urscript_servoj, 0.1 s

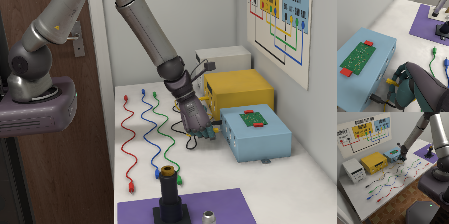R joints 21 45 23 113 88 -27 -1, 552 -31 32, 42 39 -82, 6 -91 -41, 3, tips 18 34 106, 19 58 108, 7 45 63, -10 43 56, -22 42 51. Torso joints 685. Base. Camera 343 -1234 608, 6 92 -38, 99 -10 -7
servoj([0.3593, 0.7869, 0.4081, 1.9674, 1.5358, -0.4707, -0.0200])
rq_move(248)
set_thumb([0.018, 0.034, 0.106])
set_index([0.019, 0.058, 0.108])
set_middle([0.007, 0.045, 0.063])
set_ring([-0.010, 0.043, 0.056])
set_little([-0.022, 0.042, 0.051])
set_torso([0.685])
set_base([0.000, 0.000, 0.0000])

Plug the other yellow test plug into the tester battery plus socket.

servoj([0.3536, 0.8013, 0.4084, 1.9347, 1.5481, -0.4748, -0.0463])
rq_move(255)
set_thumb([0.019, 0.038, 0.104])
set_index([0.019, 0.054, 0.105])
set_middle([0.007, 0.044, 0.063])
set_little([-0.021, 0.042, 0.051])
set_base([0.000, 0.000, -0.0001])
